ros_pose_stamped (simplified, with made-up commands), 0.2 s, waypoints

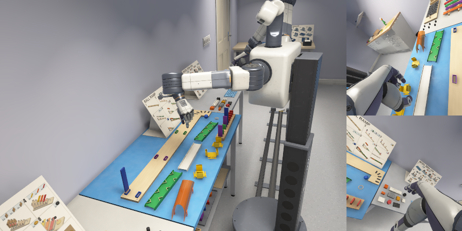R 409 -473 333, 0 0 -100, 100 0 0, 96, tips 15 -12 123, 21 106 124, 4 106 125, -13 107 122, -28 104 102. L 440 223 201, -4 -6 -100, 86 -51 -1, 23, tips 15 -21 124, 16 -74 125, 6 -44 74, -10 -40 66, -21 -39 59. Base. Camera -291 1254 842, 56 -71 -42, -81 -58 -9
right_pose: {position: {x: 0.4090, y: -0.4730, z: 0.3334}, orientation: {x: 0.707, y: 0.707, z: 0.000, w: 0.001}}
right_gripper: {position: 0.0960}
right_thumb: {thumb_x: 0.0149, thumb_y: -0.0120, thumb_z: 0.1231}
right_index: {index_x: 0.0211, index_y: 0.1056, index_z: 0.1242}
right_middle: {middle_x: 0.0039, middle_y: 0.1063, middle_z: 0.1253}
right_ring: {ring_x: -0.0126, ring_y: 0.1067, ring_z: 0.1216}
right_little: {little_x: -0.0281, little_y: 0.1044, little_z: 0.1022}
left_pose: {position: {x: 0.4401, y: 0.2226, z: 0.2014}, orientation: {x: 0.869, y: 0.493, z: -0.035, w: 0.017}}
left_gripper: {position: 0.0233}
left_thumb: {thumb_x: 0.0153, thumb_y: -0.0206, thumb_z: 0.1240}
left_index: {index_x: 0.0156, index_y: -0.0739, index_z: 0.1251}
left_middle: {middle_x: 0.0065, middle_y: -0.0438, middle_z: 0.0740}
left_ring: {ring_x: -0.0097, ring_y: -0.0404, ring_z: 0.0660}
left_little: {little_x: -0.0213, little_y: -0.0388, little_z: 0.0595}
base: {forward: 0.0000, left: 0.0000, turn_left: 0.000}

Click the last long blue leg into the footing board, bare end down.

right_pose: {position: {x: 0.4089, y: -0.4728, z: 0.3335}, orientation: {x: 0.707, y: 0.707, z: 0.000, w: 0.001}}
left_pose: {position: {x: 0.4287, y: 0.1486, z: 0.1984}, orientation: {x: 0.832, y: 0.552, z: -0.045, w: 0.030}}
left_gripper: {position: 0.0230}
left_thumb: {thumb_x: 0.0152, thumb_y: -0.0208, thumb_z: 0.1239}
left_index: {index_x: 0.0156, index_y: -0.0737, index_z: 0.1251}
left_middle: {middle_x: 0.0065, middle_y: -0.0434, middle_z: 0.0736}
left_ring: {ring_x: -0.0098, ring_y: -0.0404, ring_z: 0.0662}
left_little: {little_x: -0.0211, little_y: -0.0388, little_z: 0.0595}
